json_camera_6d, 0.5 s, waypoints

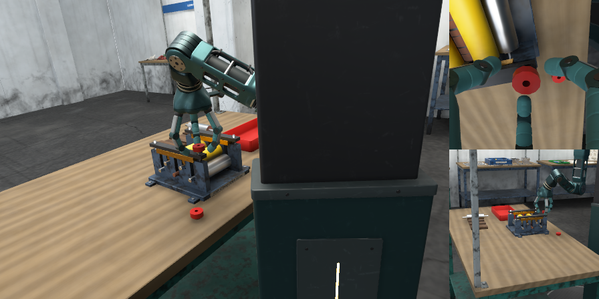R -67 -9 796, 9 93 36, 13 35 -93, 54, tips 0 -37 153, 30 17 152, -29 17 152. Base. Camera 411, -9 -93 -36
{"arm": {"position": [-0.067, -0.009, 0.796], "rotation": [0.987, -0.134, 0.086, 0.128, 0.348, -0.929], "gripper": 0.054, "thumb": [0.000, -0.037, 0.153], "index": [0.030, 0.017, 0.152], "middle": [-0.029, 0.017, 0.152]}, "base": [0.000, 0.000, 0.000]}

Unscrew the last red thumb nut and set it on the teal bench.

{"arm": {"position": [-0.066, -0.009, 0.795], "rotation": [0.987, -0.131, 0.088, 0.129, 0.350, -0.928], "gripper": 0.045, "thumb": [0.000, -0.030, 0.152], "index": [0.025, 0.015, 0.152], "middle": [-0.024, 0.014, 0.152]}, "base": [0.000, 0.000, 0.000]}
